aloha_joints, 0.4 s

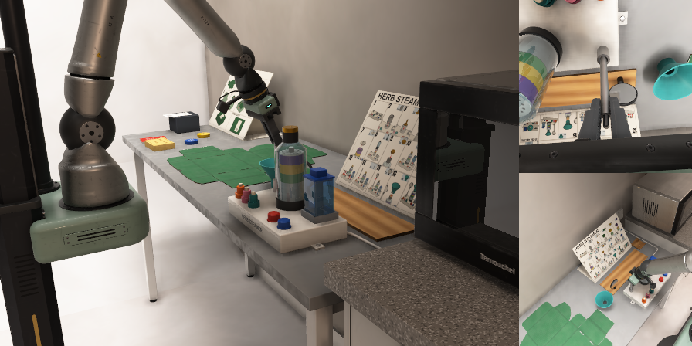R joints 0 10 1 129 -3 17 4, 498 0 186, 41 -1 -91, 2 100 0, 11. Torso joints 541. Base. Camera -117 -1217 491, 40 87 -28, 90 -43 -4
[0.008, 0.178, 0.015, 2.254, -0.049, 0.292, 0.073, 0.10, 0.541, 0.000, 0.000, 0.000]

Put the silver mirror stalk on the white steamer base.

[0.009, 0.177, 0.015, 2.254, -0.049, 0.292, 0.072, 0.23, 0.540, 0.000, 0.000, 0.000]
